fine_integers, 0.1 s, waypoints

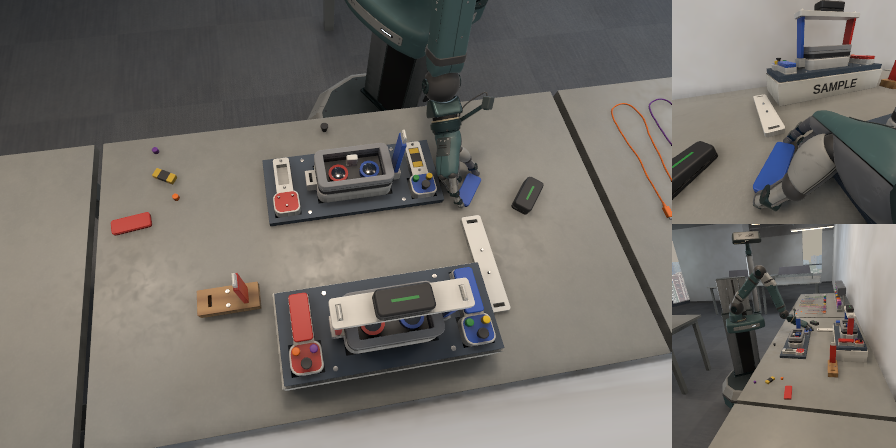R 281 526 13, -25 64 -73, 93 37 1, 54, tips 16 -2 125, 15 90 125, 7 44 70. Base. Camera 806 658 826, -27 -28 -92, -77 64 3
28063,52628,1268,-13852,-20361,-5568,5374,1635,-170,12463,1530,9038,12530,664,4370,7019,0,0,0

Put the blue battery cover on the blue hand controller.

28071,52642,1237,-13718,-21464,-4838,3871,1521,376,12464,1526,8490,12535,664,4370,6718,1,1,-1
